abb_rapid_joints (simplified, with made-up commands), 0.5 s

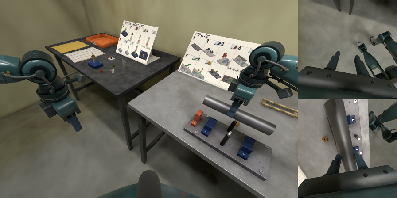R joints 70 60 -61 104 -97 104 171, 449 -312 986, 0 0 -100, -77 64 0, 42. L joints 119 59 -121 120 -80 79 16, 387 254 984, 0 0 -100, -65 -76 0, 46. Torso joints 399. Base. Head 0 41. Camera 114 1 1335, 75 0 -66, 0 -100 0
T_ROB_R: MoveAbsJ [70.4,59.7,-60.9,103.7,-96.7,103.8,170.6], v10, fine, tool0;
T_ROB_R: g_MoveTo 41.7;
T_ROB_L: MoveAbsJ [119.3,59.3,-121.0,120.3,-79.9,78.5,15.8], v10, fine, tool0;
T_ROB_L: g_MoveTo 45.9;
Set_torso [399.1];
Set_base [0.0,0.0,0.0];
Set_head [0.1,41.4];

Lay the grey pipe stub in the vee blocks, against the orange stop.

T_ROB_R: MoveAbsJ [70.6,59.6,-60.9,103.7,-96.6,104.2,170.7], v20, fine, tool0;
T_ROB_R: g_MoveTo 31.9;
T_ROB_L: MoveAbsJ [119.3,59.4,-121.0,120.4,-80.0,78.5,15.8], v30, fine, tool0;
Set_base [3.8,17.0,-1.6];
